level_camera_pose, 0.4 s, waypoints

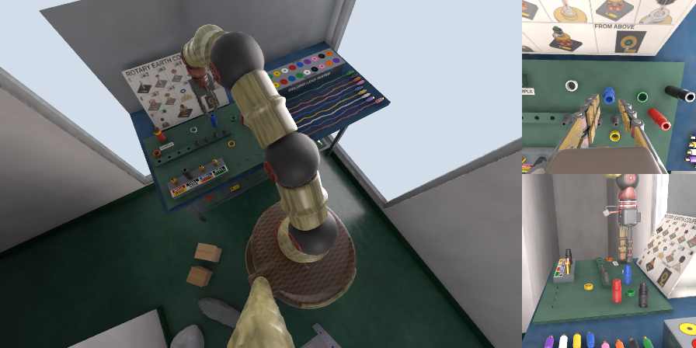R -245 749 684, 0 100 0, 84 0 54, 40. Camera 1737, 0 91 41, 100 0 0
R439687421500600500584500554040

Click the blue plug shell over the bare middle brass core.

R439697421
